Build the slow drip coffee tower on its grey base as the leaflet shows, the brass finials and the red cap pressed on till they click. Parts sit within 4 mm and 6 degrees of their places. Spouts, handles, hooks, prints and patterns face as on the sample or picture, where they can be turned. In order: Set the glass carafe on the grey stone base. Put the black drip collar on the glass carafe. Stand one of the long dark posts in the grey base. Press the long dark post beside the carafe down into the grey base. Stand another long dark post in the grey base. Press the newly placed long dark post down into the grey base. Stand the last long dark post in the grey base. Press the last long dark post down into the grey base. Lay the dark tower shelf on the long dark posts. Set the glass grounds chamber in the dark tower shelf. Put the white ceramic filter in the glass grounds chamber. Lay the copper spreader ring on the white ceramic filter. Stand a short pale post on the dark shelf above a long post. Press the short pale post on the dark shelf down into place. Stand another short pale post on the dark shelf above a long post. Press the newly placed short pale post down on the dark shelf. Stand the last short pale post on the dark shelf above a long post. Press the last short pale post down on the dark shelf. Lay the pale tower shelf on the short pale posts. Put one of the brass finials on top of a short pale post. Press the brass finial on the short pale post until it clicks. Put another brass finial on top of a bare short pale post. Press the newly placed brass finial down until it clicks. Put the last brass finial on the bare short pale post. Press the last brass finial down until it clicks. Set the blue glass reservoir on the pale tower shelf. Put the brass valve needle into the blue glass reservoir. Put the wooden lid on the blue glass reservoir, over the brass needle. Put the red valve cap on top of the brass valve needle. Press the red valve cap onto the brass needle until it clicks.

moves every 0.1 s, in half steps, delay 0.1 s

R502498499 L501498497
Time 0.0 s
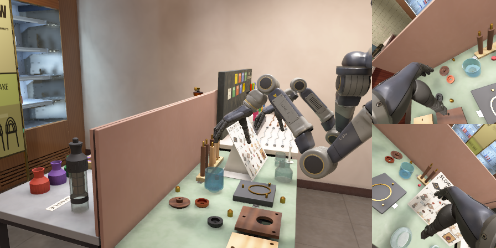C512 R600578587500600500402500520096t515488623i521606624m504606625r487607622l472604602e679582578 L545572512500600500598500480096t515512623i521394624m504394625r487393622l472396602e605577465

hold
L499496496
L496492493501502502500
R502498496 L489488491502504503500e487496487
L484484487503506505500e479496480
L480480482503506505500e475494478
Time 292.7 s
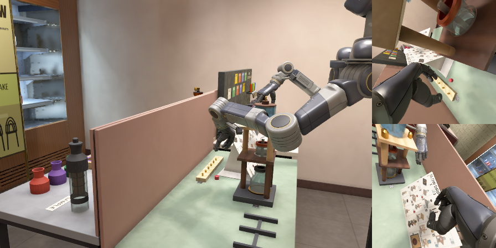C512 R602561625499600500406499467011t518529607i518565608m506543574r490540566l478539559e688555636 L537593557469590531429499430040t515481624i524425625m506425625r490460566l478460559e572553461

B529509502
B524507501
B512504501
hold
hold
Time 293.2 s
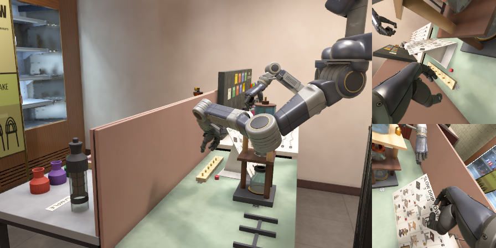C512 R590561625501600500406501466011t518529607i518566608m506543574r490540566l478539559e677555637 L526594557470590530429500429040t515481624i524425625m506425625r490460566l478461559e562553461

hold
hold
hold
hold
hold
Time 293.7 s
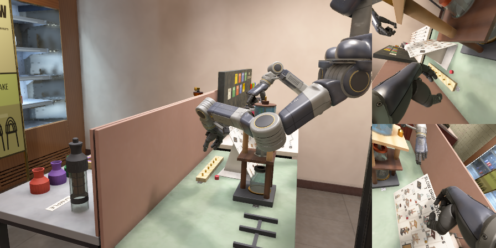C512 R591561626500600500406500466011t518529607i518565608m506543574r490540566l478539559e677555637 L527594558470590530429500429040t515481624i524425625m506425625r490460566l478460559e563553462

hold
hold
hold
R499510499e496508501 L499510499e498508504
R499524499e496524501 L500524500e500524503
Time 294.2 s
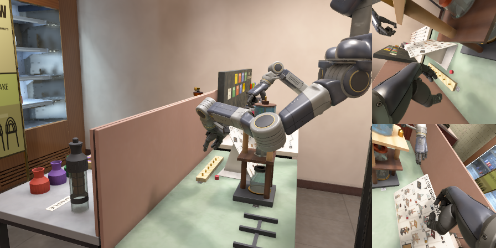C512 R592562625500600500406500466011t518529607i518565608m506543574r490540566l478539559e677556637 L527595557469590530429500430040t515481624i524425625m506425625r490460566l478461559e563553462

R501536499e497538500 L501538499e500538503
R503542497e500542500 L501540499e500542503
R503536497e498538504 L503536497e499540501
R501522499e496524504 L503522497e497526500
hold
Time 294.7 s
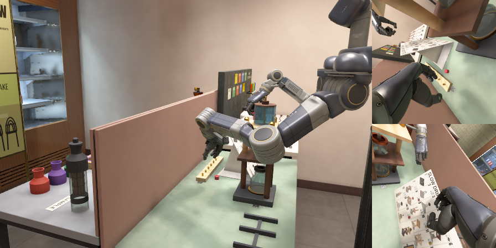C512 R592572625500600500406500467011t518529607i518565608m506543574r490540566l478539559e677566637 L527604557470590530429500429040t515481624i524425625m506425625r490460566l478460559e563563461

hold
L501500499
hold
hold
L507508507501504501500t500502500i500497500m500498500
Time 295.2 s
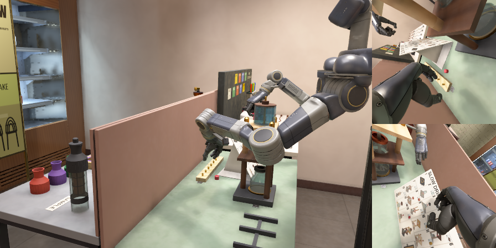C512 R592572625500600500406500466011t518529607i518565608m506543574r490540566l478539559e677566637 L527604557469590530429500429040t515481624i524425625m506425625r490460566l478461559e563563462

L511518517503508503500
L519530532506512503500t500502500i500498500m500498500
L526540545507516504500
L530550555508522506500
L532556560510524507500
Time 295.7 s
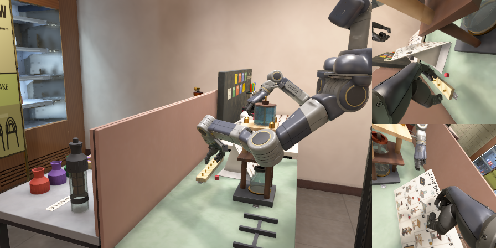C512 R592572625500600500406500466011t518529607i518565608m506543574r490540566l478539559e677566637 L533614568471587539420501440045t515483624i524423625m506423625r490460566l478461559e564568470

L534556559510522507500
L531552553508522506500e505508555
L523544542507518504500
L516536529506512503500
L510530513504506502500
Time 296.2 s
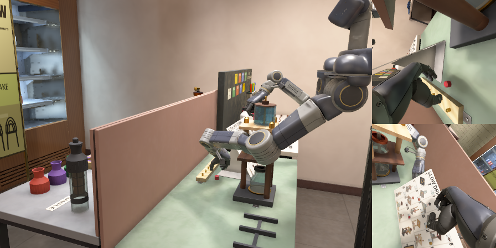C512 R592572626500600500406500466011t518529607i518565608m506543574r490540566l478539559e677566637 L540628583475583550410500456045t515483624i524423625m506423625r490460566l478460559e566571484

L506520503
L501508499
L500502497
hold
hold
hold
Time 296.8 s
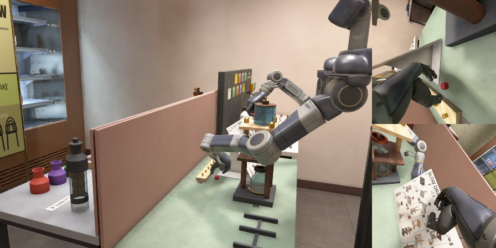C512 R592572625500600500406500466011t518529607i518565608m506543574r490540566l478539559e677566637 L540631583476582551410500456045t515483624i524423625m506423625r490460566l478460559e567572485

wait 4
L500496497
hold
hold
hold
L500514500t500495500i500505500m500505500
L499528501
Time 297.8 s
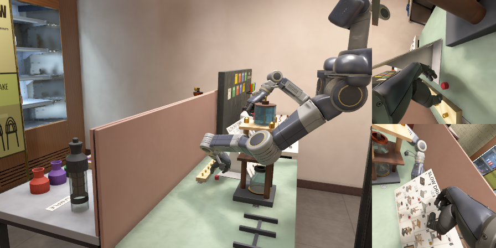C512 R592572625500600500406500466011t518529607i518565608m506543574r490540566l478539559e677566637 L540632583476582551410500456043t515482624i524424625m506424625r490460566l478460559e567572486

L500530500t500495500i500505500m500505500
L500524497t500496500i500505500m500505500
L501512499i500502500m500502500
L501502499t501485497i499507499m500507498r500500498l501500499
Lt502474492i499513497m499513496r500500497l501500497
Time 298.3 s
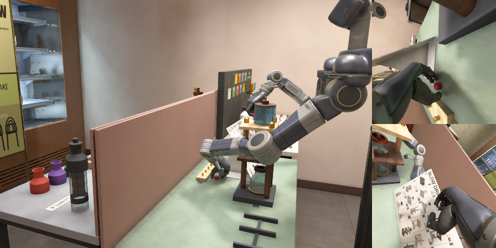C512 R592572625500600500406500466011t518529607i518565608m506543574r490540566l478539559e677566637 L540637584476582551410500456027t515474624i523431625m506431625r490460565l478461559e569573489

Lt502475492i499513497m499513496
Lt499510503i501497501m500496502r500500502l500500502
Lt499514503i500496501m501493502r500500502l500500502
Lt500515503i500495501m501492502r500500502
Lt500506501m500496501r500500501l500500501
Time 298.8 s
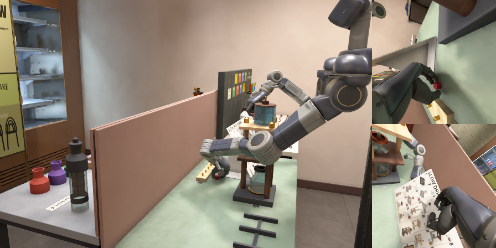C512 R592572625500600500406500466011t518529607i518565608m506543574r490540566l478539559e677566637 L540637584476582551410500456029t515476625i523433625m506431625r490460565l479461559e569573489

Lt500493500i500502500m500505500
Li500504500
Lt500491499i500505500m500506499
Li500505500m500504500
Lt500496499i500501499m500502499
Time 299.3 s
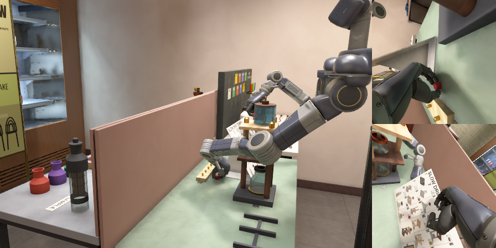C512 R592572625500600500406500467011t518529607i518565608m506543574r490540566l478539559e677566637 L540637584476582551410500456018t515469624i523436626m506437625r490460566l478461560e569573489

Lt501492498i500503499m500503499r500500498l501500498
Lt501489497i500504498m500504498r500500497
Lt501492498i500504499m500503499l501500497
L500498497i499505499m500504499r500500497
L500486497t501494498i499504499m500503499r500500497l501500498
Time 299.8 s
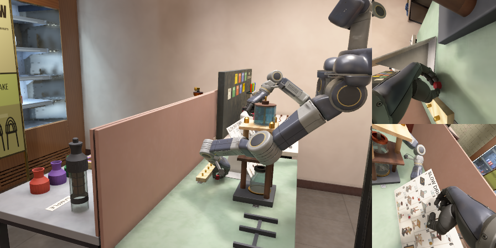C512 R592572625500600500406500466011t518529607i518565608m506543574r490540566l478539559e677566637 L540637584476583551410500456015t515467624i524436625m507438625r490460563l479461557e569573489

L500472497l500500498
L500456497r500500497l500500498e486486485
L500442497l500500498e482482481
L495424491500496500500e481480474
L489410486500492500500m499503499r500499497l500499498e480476467
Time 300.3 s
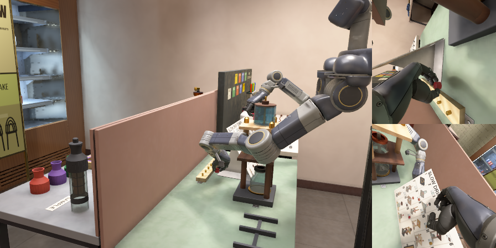C512 R592572626500600500406500466011t518529607i518565608m506543574r490540566l478539559e677566637 L538621583474582550411500454015t515467624i523436625m507438625r490460559l479460554e565570483

L485400481500490500500e478470465
L482396478500490500500e478466468
L479394478500488500500r500499499l500499499e478464474
L481394480500488500500e478460477
L481394480500488500500e478456480
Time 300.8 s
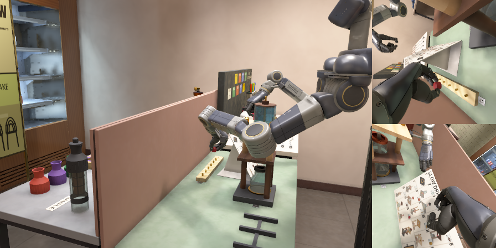C512 R592572625500600500406500466011t518529607i518565608m506543574r490540566l478539559e677566637 L533592577469583547417500445015t515467624i523436625m506438625r490458557l478459552e559560474

L484394477501488499500r499499499l500499499e479456481
L492394474501488499500e484458480
L502396470500488500500e485454476
L518400467500488500500e490458469
L536406463500486500500e494462462
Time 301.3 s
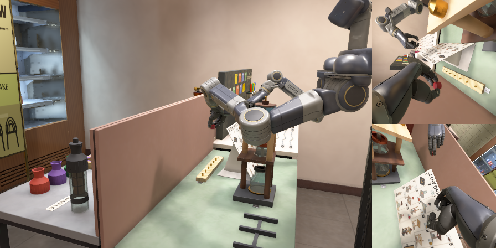C512 R592572625500600500406500466011t518529607i518565608m506543574r490540566l478539559e677566637 L533563569463583543424500435015t515467624i523436625m506438625r490458556l478458551e555548467

L554416458500486500500e498468458
L565426455500488500500e501470458
L573434455500488500500t500492498i500505499m500504498r500499500e504472458
L578438454500488500500t500491498i500506499e504468463
L579438453501488499500t500490497i499506498m500505498e505464465
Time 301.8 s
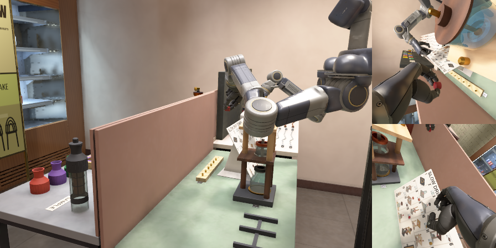C512 R592572625500600500406500466011t518529607i518565608m506543574r490540566l478539559e677566637 L550545558458582539432500427014t515467624i524436625m506438625r490457556l478458551e555539454

L581438454500490497500e504462469
L581440454499490499500t501489497i499506498e504454475
L579440456500488500500e505448476
L573444458500488500500e505446482
L565452464499490499500e505450487
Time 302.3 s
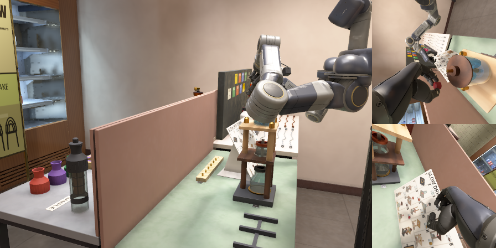C512 R592572625500600500406500466011t518529607i518565608m506543574r490540566l478539559e677565637 L572529546454582534441500420013t514466624i524437625m506438625r490457556l478458551e557525447

L553472469499492499500e506464486
L540492476
L523506487501498499500t501492498
L510514493t501494499i499505499m500504499
L503512497
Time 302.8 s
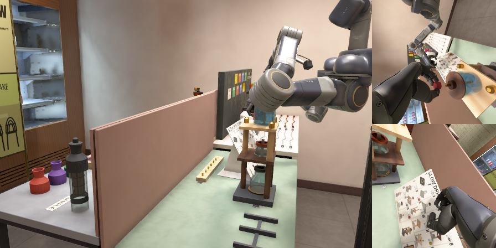C512 R592572625500600500406500466011t518529607i518565608m506543574r490540566l478539559e677566637 L581527540453582532444500417014t514467624i524437625m506439625r490457556l478458551e558521444

L501504499t501493498m500503499
Li499504499
Lt501494498i499503499m501502499
Lr500500501l501501501
hold
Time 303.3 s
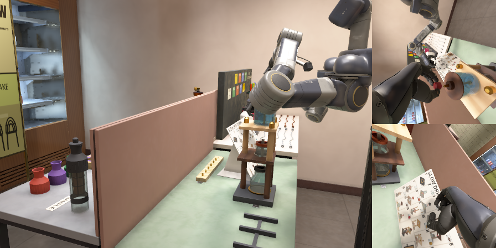C512 R592572625500600500406500466011t518529607i518565608m506543574r490540566l478539559e677566637 L581527540453582532444500417015t514467624i523437625m507438625r490457556l478458551e558521444

Lt501493498i499504499
Lm499503499
Lt501492498r500500499
Ll500499499
Li500505498
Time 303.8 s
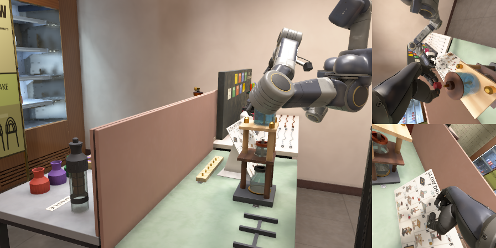C512 R592572625500600500406500466011t518529607i518565608m506543574r490540566l478539559e677566637 L581527540453582532444500417014t515467624i523436625m506438625r490457556l478459551e558521444

L502500496501500499500t501493498m500504498
L502500493504500496500
L500500492507500496500
L499502490507498496500
L500506492507500496500
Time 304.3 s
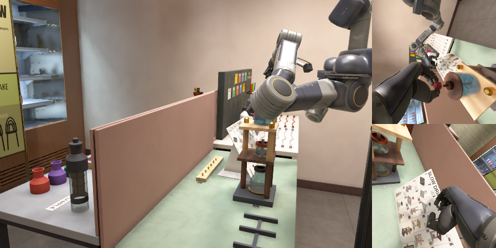C512 R592572625500600500406500466011t518529607i518565608m506543574r490540566l478539559e677566637 L580528539456582535444506417014t514467624i524437625m506439625r490457556l478458551e559526442

L502510493504500496500
L502512496
L501512499
L501514499
L503512497
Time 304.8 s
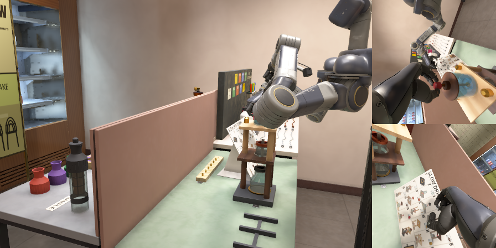C512 R592572625500600500406500466011t518529607i518565608m506543574r490540566l478539559e677566637 L580531539457583537445508417014t514467624i524437625m506439625r490457556l478458551e560531440

L503506497
hold
L501500499
hold
hold
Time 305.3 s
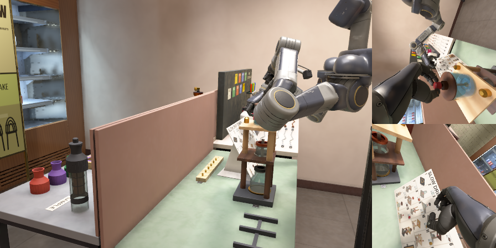C512 R592572625500600500406500466011t518529607i518565608m506543574r490540566l478539559e677566637 L580532539457583537445508417014t514467624i524437625m506439625r490457556l478458551e561532440

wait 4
Lt501496499i499502500m500501500
Lt500499500i500501500m500501500
Lt500502500i500499500m500499500
Lt500503500i500497500m500497500
Lt500504500i500496500m500496500
Lt500509500i500492500m500491500r500501502l500501501
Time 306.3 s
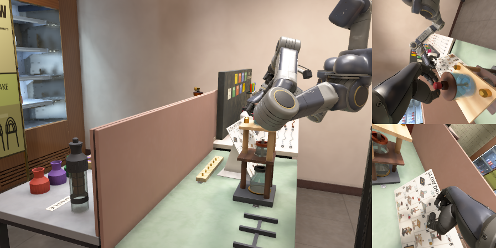C512 R592572625500600500406500466011t518529607i518565608m506543574r490540566l478539559e677566637 L580532539457583537445508417020t514470624i524434625m506436625r490457556l478458551e560532440

Lt501515500i500485500m500485500r500501504l501503503
Lt501513500i500489500l500502504
Lr500501506l501502506
Lt500504500
Lr500501505l501500504
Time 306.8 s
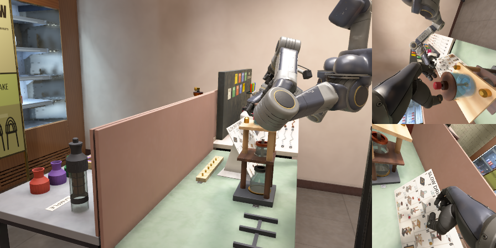C512 R592572625500600500406500466011t518529607i518565608m506543574r490540566l478539559e677566637 L580532539457583537445508417049t515485624i524421625m506421625r490459563l479461557e560532440

Lr500500502l500500502
L501488499r500500502
L501470499l500500501e496474504
Re497498500 L507454504i500499500e493458510
L514444512e487446521
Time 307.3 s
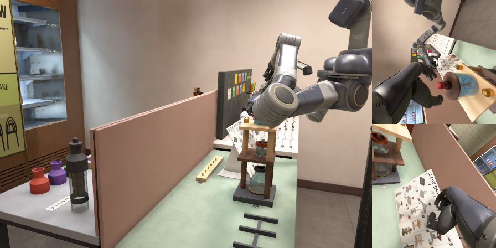C512 R591572625500600500406500466011t518529607i518565608m506543574r490540566l478539559e677565637 L581526539457583537445508417050t515486624i524421625m506421625r490459566l478461559e559526441

L515454516496502496500
L511476514488504487500
L505492511481506480500
L503498509478506477500
L503498509479506478500
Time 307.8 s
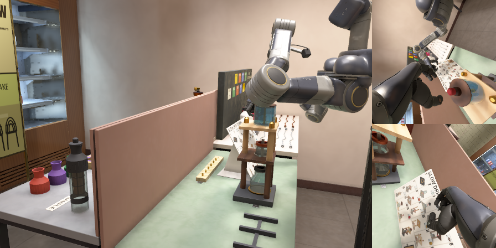C512 R592572625500600500406500467011t518529607i518565608m506543574r490540566l478539559e677566637 L583520543471592527442505419050t515486624i524420625m506421625r490459566l479461560e556516451

L505498509478506480500
L505498509478506480500e492480535
L504498510479506478500e493482537
L504498510479506478500e493486539
L504500510479506478500
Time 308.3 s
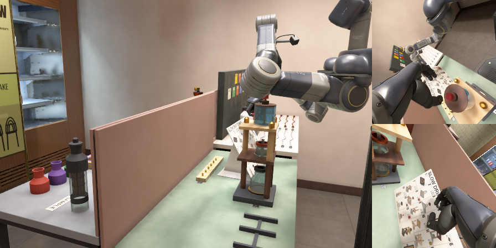C512 R592572625500600500406500466011t518529607i518565608m506543574r490540566l478539559e677566637 L585520545492599508438501422050t515486624i524420625m506421625r490459566l479461560e553512461

L505516509484504483500
L505544506
L506552500
L503536497
L503524497e500512494
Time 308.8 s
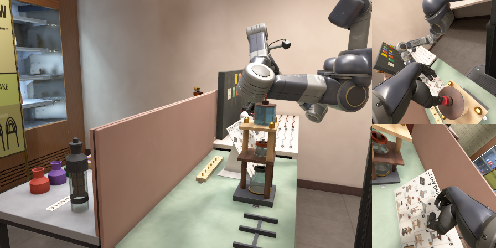C512 R592572625500600500406500466011t518529607i518565608m506543574r490540566l478539559e677566637 L586529547500600500437501423051t515486624i524420625m506421625r490459566l479461560e552517465

L501526499e500512492
L499528499e500514492
Le500516494
hold
L495526494t501499501
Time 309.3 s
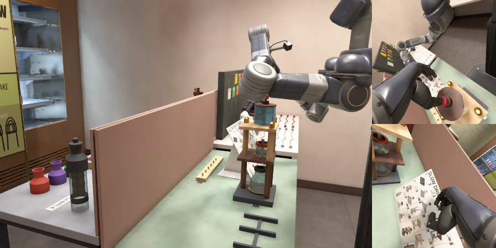C512 R592572625500600500406500466011t518529607i518565608m506543574r490540566l478539559e677566637 L587529547498600499437498423051t515487623i524420625m506421625r490459566l479461560e552515465

L497526494503502497500t501499502
L497516494
L496500496t501500502
L495490494
L496486490
